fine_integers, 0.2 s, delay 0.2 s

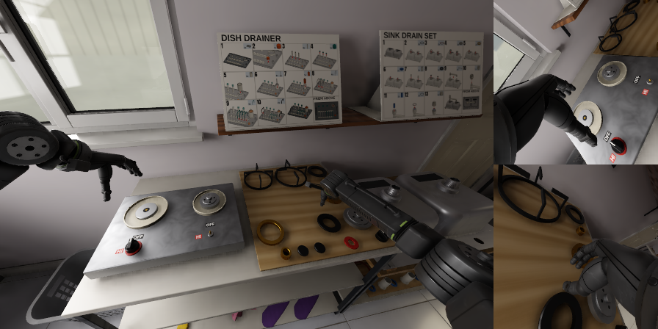R 699 -180 853, 2 -1 -100, 95 -30 2, 32, tips 12 17 105, 20 62 105, 5 62 105, -8 34 55, -18 33 50. L 387 416 1086, 0 0 -100, -100 0 0, 81, tips 13 10 103, 18 -89 104, 3 -90 105, -11 -90 102, -24 -88 86. Base. Camera 140 21 1375, 80 19 -56, 23 -97 0
69862,-18018,85302,25205,18460,151,3249,1239,1691,10452,2022,6173,10512,544,6227,10511,-799,3402,5489,-1756,3269,4989,38702,41618,108623,22181,-22207,-1,8060,1264,1037,10329,1773,-8906,10425,335,-8955,10524,-1055,-9011,10210,-2365,-8789,8573,0,0,0

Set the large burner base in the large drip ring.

69862,-18171,85283,25217,18466,166,3241,1251,1675,10453,2019,6178,10509,540,6180,10506,-803,3410,5450,-1815,3260,4933,38694,41426,108699,22193,-22212,-11,8060,1264,1037,10329,1773,-8906,10425,335,-8955,10524,-1055,-9011,10210,-2364,-8789,8573,428,-7860,-734
